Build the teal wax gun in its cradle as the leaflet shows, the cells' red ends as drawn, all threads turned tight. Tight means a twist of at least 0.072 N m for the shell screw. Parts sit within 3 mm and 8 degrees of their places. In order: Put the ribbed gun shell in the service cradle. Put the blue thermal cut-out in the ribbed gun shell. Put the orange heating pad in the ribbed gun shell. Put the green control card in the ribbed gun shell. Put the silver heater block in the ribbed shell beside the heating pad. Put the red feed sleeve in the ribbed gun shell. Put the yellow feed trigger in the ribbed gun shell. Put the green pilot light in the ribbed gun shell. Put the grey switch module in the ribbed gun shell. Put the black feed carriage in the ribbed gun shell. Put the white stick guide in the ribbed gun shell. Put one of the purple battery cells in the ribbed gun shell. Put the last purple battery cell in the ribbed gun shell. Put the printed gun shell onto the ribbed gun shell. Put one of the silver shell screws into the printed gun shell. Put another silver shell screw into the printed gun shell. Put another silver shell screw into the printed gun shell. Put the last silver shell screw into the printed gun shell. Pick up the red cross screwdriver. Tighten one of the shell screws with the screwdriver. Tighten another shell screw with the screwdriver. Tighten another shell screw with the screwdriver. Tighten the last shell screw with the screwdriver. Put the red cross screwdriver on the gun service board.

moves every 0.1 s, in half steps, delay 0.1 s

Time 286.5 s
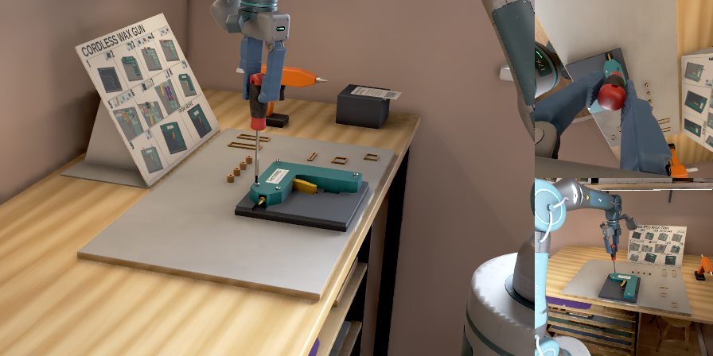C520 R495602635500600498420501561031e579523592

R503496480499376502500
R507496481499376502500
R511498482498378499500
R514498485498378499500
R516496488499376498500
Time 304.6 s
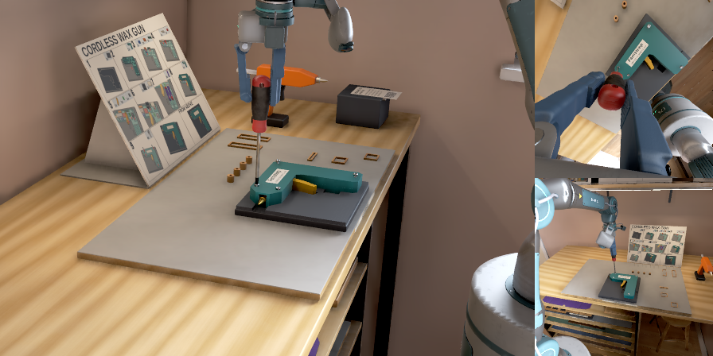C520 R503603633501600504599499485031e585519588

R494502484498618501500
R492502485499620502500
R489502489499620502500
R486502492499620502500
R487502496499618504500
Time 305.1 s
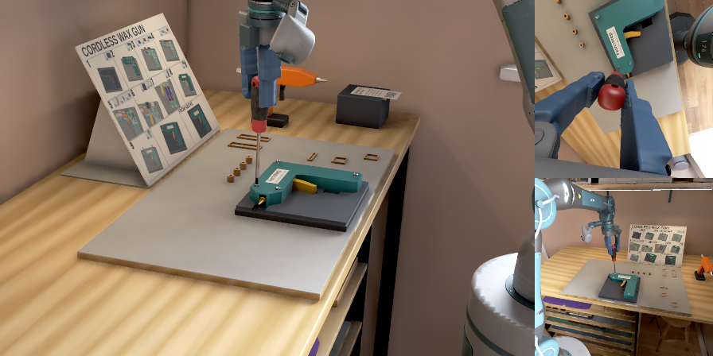C520 R501603630505600502538500408031e582521588

R486502498501618502500
R485502500501618502500
R486502504503620503500
R487502509503620503500
R490502512503620503500
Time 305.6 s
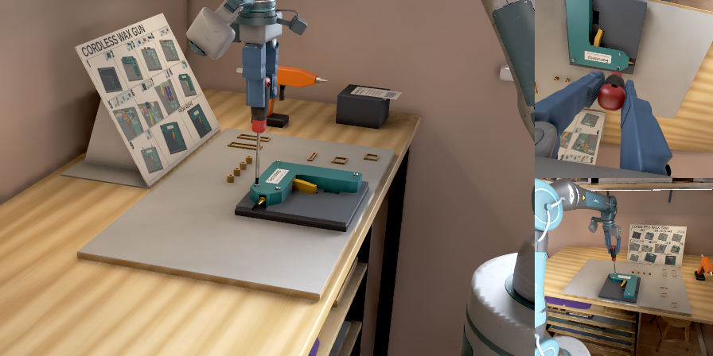C520 R497603630504600498440501420031e579523590

R492502514504618501500
R496500515504618501500
R500502516504618501500
R503502518504620501500
R508502517504620499500
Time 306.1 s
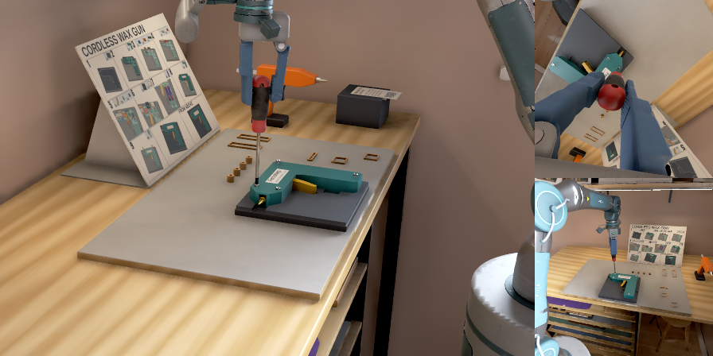C520 R495603634501600496400501509031e578523592

R508502515504620499500
R511502511504622499500
R509502507503598497500
R505502504503554497500
hold
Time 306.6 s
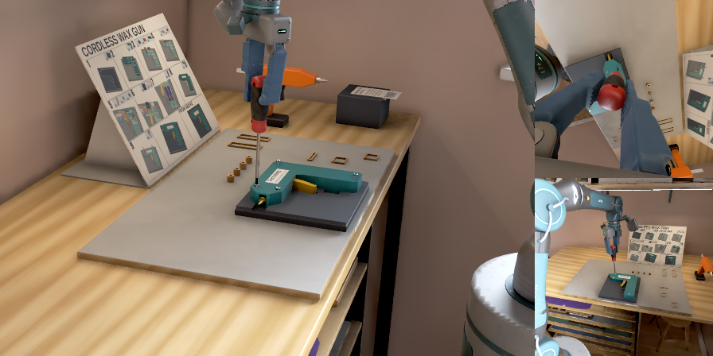C520 R496603637498600498446500584031e580523592

hold
hold
R502502499502496501500
R502500499502486499500
R501498498502488499500
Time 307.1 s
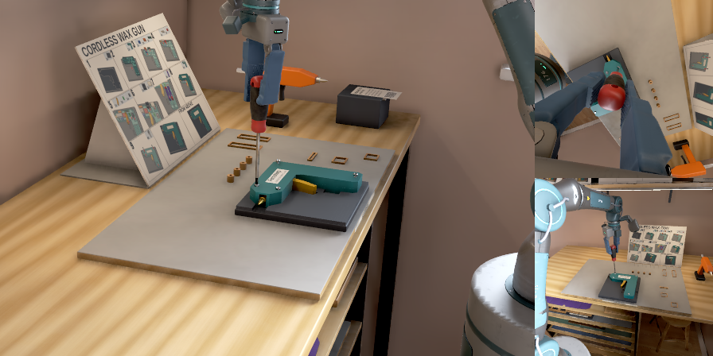C520 R496603637498600499444500583031e580523592

R502492499501494498500
R502486499
R504478501502492501500
R503478505500452500500
R503482511500408500500
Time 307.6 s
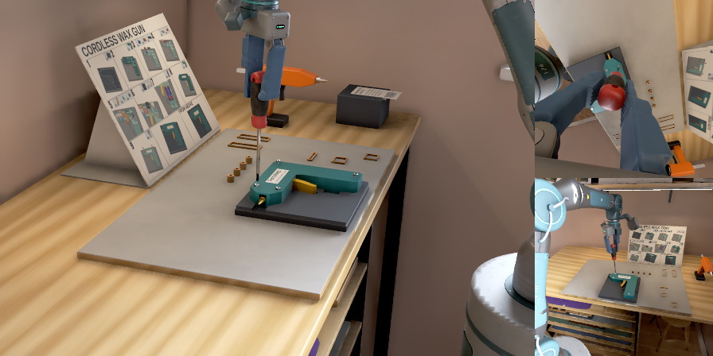C520 R496600637499600499432500573031e580523592

R504488514498384499500
R509492513498378499500
R513494514500376500500
R517494515499376502500
R521496514499376502500
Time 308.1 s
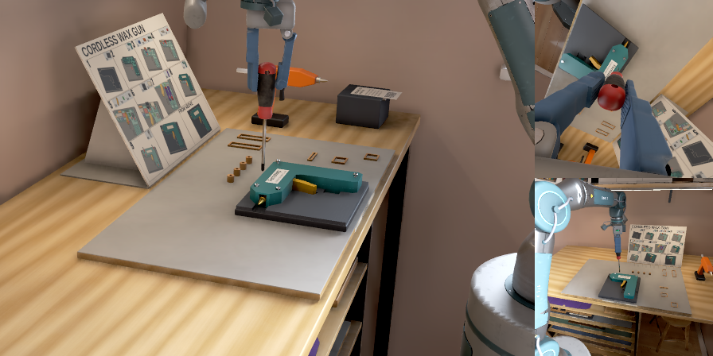C520 R498598641501600498403501477031e579524594

R524496517500376500500
R526496520501376498500
R527496522501376498500
R528498526499376498500
R529498529501376498500
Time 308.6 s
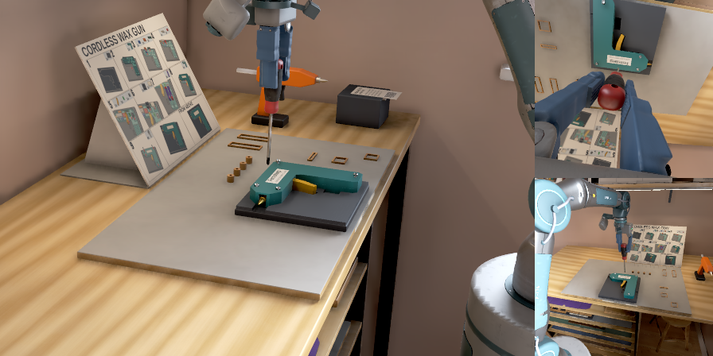C520 R504598647503600499476500403031e582523595

R528498533501376498500
R529496537500376500500
R526496540500376500500
R524496542500378500500
R518498540501386498500
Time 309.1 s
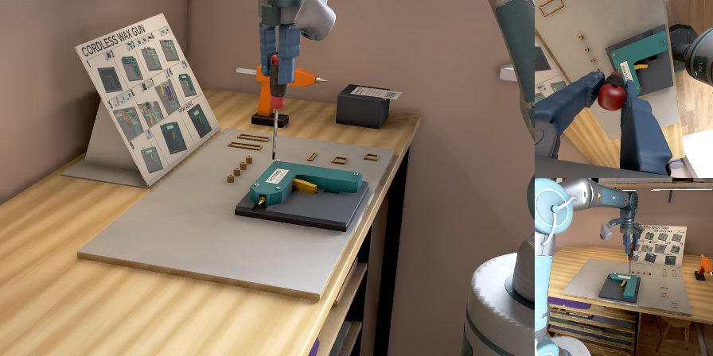C520 R511598657502600501575499434031e584522598

R516498538502394499500
R512498532502408499500
R509496527502422501500
R504498522500440500500
R504500516500456500500
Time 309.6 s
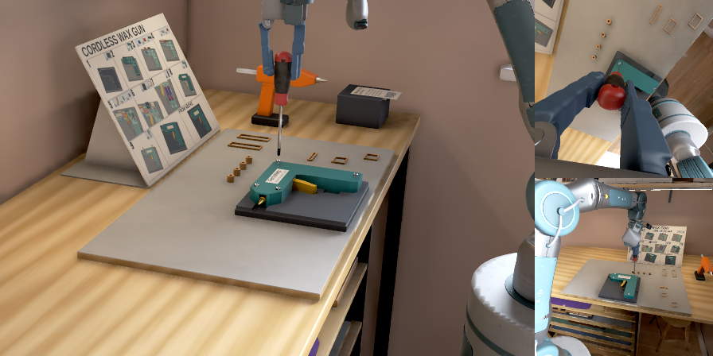C520 R513599666501600502600499508031e584524602

R502500507502476501500
hold
R501496496502498501500
R503496497
hold
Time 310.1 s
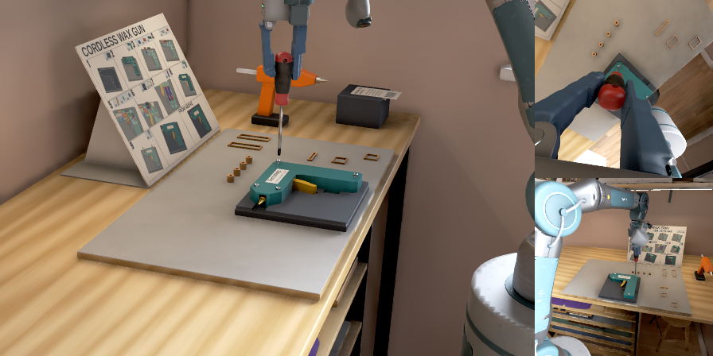C520 R513599667501600503599499515031e584524602

hold
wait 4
R502502494499534502500
R500508492499568502500
R499512489500588500500
R497510489500588500500
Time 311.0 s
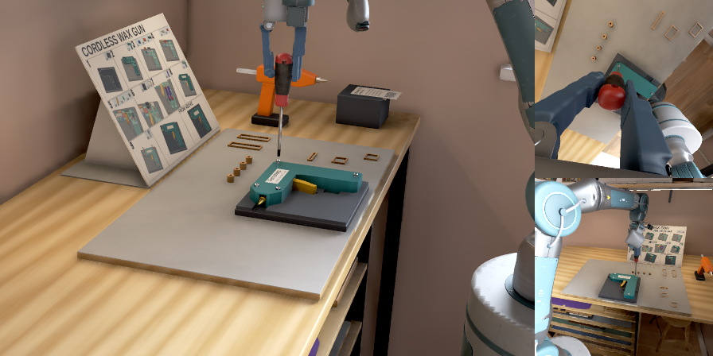C520 R513600666501600503599499485031e584524602

R497506489498588499500
R499504489498582501500
R500502492499554502500
R502502494499522502500
hold
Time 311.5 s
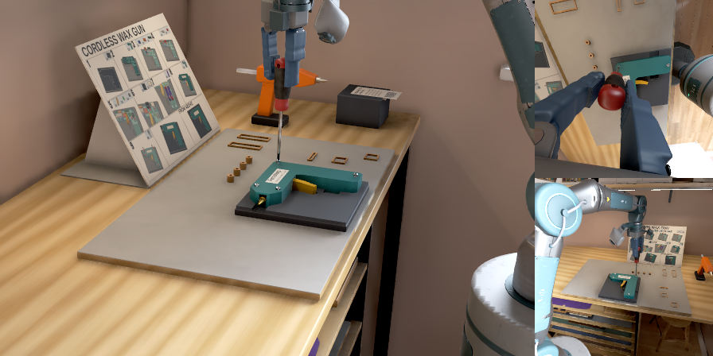C520 R513602664503600502571499429031e583524602

R501502498
hold
hold
R494502492500548500500
R487502488500596500500
